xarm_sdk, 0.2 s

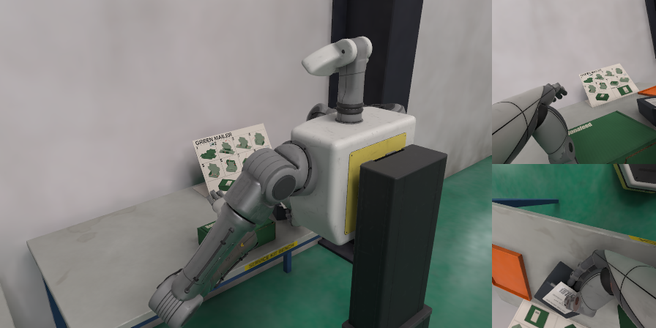R 529 -267 875, 91 -42 0, 0 0 -100, 19, tips 16 34 134, 25 68 135, 6 69 135, -11 68 131. L 496 75 971, 42 -42 -80, -88 1 -47, 104, tips 6 39 115, 25 -142 112, 7 -143 112, -12 -144 108. Base. Camera -603 810 1726, 74 -55 -39, -61 -80 -3
right.set_servo_cartesian([528.6, -266.9, 874.9, -90.0, 0.0, -114.7])
right.set_gripper_position(153)
right.move_thumb(15.8, 33.7, 134.2)
right.move_index(25.0, 68.3, 135.4)
right.move_middle(6.5, 68.9, 135.0)
right.move_ring(-11.4, 68.3, 131.4)
left.set_servo_cartesian([495.8, 75.3, 971.2, -149.9, -21.8, -102.6])
left.set_gripper_position(850)
left.move_thumb(5.8, 38.7, 115.0)
left.move_index(24.7, -141.9, 111.9)
left.move_middle(6.9, -142.6, 112.1)
left.move_ring(-11.7, -143.5, 108.5)
base.move(0.0, 0.0, 0.0)

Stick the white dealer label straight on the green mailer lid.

right.set_servo_cartesian([528.4, -266.8, 875.0, -90.0, 0.0, -114.7])
right.set_gripper_position(92)
right.move_thumb(16.8, 37.7, 134.2)
right.move_index(25.0, 63.2, 135.4)
right.move_middle(6.5, 64.4, 135.0)
right.move_ring(-11.5, 63.3, 131.4)
left.set_servo_cartesian([495.8, 75.5, 971.2, -149.9, -21.9, -102.6])
left.move_thumb(6.0, 39.1, 114.7)
left.move_index(24.6, -142.1, 111.7)
left.move_middle(6.8, -142.7, 112.1)
left.move_ring(-11.6, -143.6, 108.4)
